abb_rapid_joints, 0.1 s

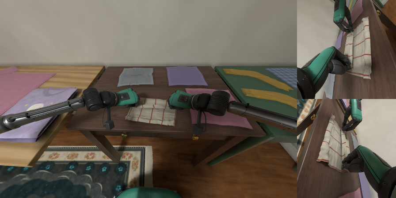R joints 78 63 -80 123 50 -35 0, 517 -116 800, 45 2 -90, 39 90 21, 0, tips 15 41 125, 23 52 126, 3 51 126, -12 47 122, -28 49 110. L joints 75 63 -78 121 53 -31 -5, 523 83 805, 45 -4 -89, -36 90 -23, 0, tips 15 -40 125, 22 -51 126, 3 -49 126, -12 -47 122, -28 -49 109. Torso joints 154. Base. Head 3 32. Camera 182 -19 1197, 70 6 -71, 5 -100 -3
T_ROB_R: MoveAbsJ [77.7,63.0,-80.1,122.9,49.6,-35.4,-0.4], vmax, fine, tool0;
T_ROB_R: g_MoveTo 0.0;
T_ROB_R: Set_thumb [14.6,41.5,125.1];
T_ROB_R: Set_index [22.6,51.8,126.2];
T_ROB_R: Set_middle [3.3,51.5,126.3];
T_ROB_R: Set_ring [-12.4,46.5,121.9];
T_ROB_R: Set_little [-27.7,49.0,109.5];
T_ROB_L: MoveAbsJ [75.0,63.3,-77.8,121.0,53.1,-31.3,-4.6], vmax, fine, tool0;
T_ROB_L: g_MoveTo 0.0;
T_ROB_L: Set_thumb [14.8,-40.0,124.6];
T_ROB_L: Set_index [21.7,-51.4,126.0];
T_ROB_L: Set_middle [3.1,-48.6,125.9];
T_ROB_L: Set_ring [-12.2,-47.4,122.0];
T_ROB_L: Set_little [-27.6,-48.6,109.0];
Set_torso [153.6];
Set_base [0.0,0.0,0.0];
Set_head [3.0,31.9];

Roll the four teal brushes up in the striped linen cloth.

T_ROB_R: MoveAbsJ [74.5,63.8,-78.8,124.6,42.3,-35.2,6.1], vmax, fine, tool0;
T_ROB_R: Set_thumb [16.0,55.8,119.9];
T_ROB_R: Set_index [20.2,41.5,122.5];
T_ROB_R: Set_middle [3.9,47.2,124.1];
T_ROB_R: Set_ring [-12.4,47.2,121.9];
T_ROB_R: Set_little [-27.6,49.5,109.5];
T_ROB_L: MoveAbsJ [72.1,64.0,-76.5,122.6,46.2,-30.9,1.9], vmax, fine, tool0;
T_ROB_L: Set_thumb [16.2,-53.3,119.8];
T_ROB_L: Set_index [20.3,-43.3,122.9];
T_ROB_L: Set_middle [4.1,-44.4,123.6];
T_ROB_L: Set_ring [-12.2,-48.1,121.8];
T_ROB_L: Set_little [-27.7,-49.0,109.0];
Set_base [-0.1,0.1,0.0];
